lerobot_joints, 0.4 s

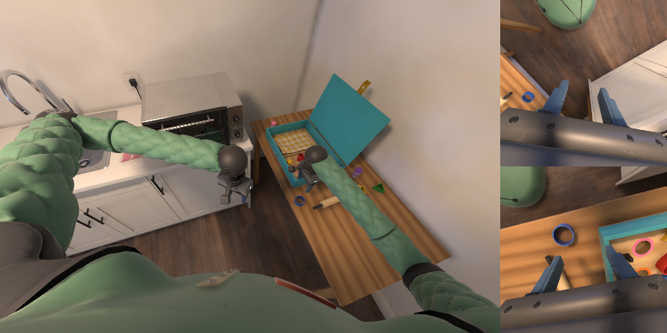R joints 22 30 -41 108 36 -103 107, 645 -155 107, 1 0 -100, 88 48 1, 71. L joints 67 48 -95 140 62 -87 76, 442 121 263, 0 0 -100, 30 96 0, 50. Torso joints 921. Base. Camera 136 15 872, 59 11 -80, 18 -98 0
{"right_j1.pos": 21.5, "right_j2.pos": 29.8, "right_j3.pos": -40.7, "right_j4.pos": 108.3, "right_j5.pos": 36.4, "right_j6.pos": -102.6, "right_j7.pos": 106.6, "right_grip.pos": 64, "left_j1.pos": 66.6, "left_j2.pos": 48.0, "left_j3.pos": -95.3, "left_j4.pos": 139.8, "left_j5.pos": 62.0, "left_j6.pos": -87.4, "left_j7.pos": 75.8, "left_grip.pos": 45, "t1.pos": 921.2, "forward.pos": 0.0, "left.pos": 0.0, "turn_left.pos": 0.0}

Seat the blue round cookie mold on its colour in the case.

{"right_j1.pos": 18.0, "right_j2.pos": 31.4, "right_j3.pos": -40.9, "right_j4.pos": 113.0, "right_j5.pos": 35.9, "right_j6.pos": -103.3, "right_j7.pos": 108.7, "right_grip.pos": 64, "left_j1.pos": 66.5, "left_j2.pos": 48.0, "left_j3.pos": -95.4, "left_j4.pos": 139.6, "left_j5.pos": 62.0, "left_j6.pos": -87.4, "left_j7.pos": 75.7, "left_grip.pos": 45, "t1.pos": 921.7, "forward.pos": -0.1, "left.pos": 0.0, "turn_left.pos": 0.0}
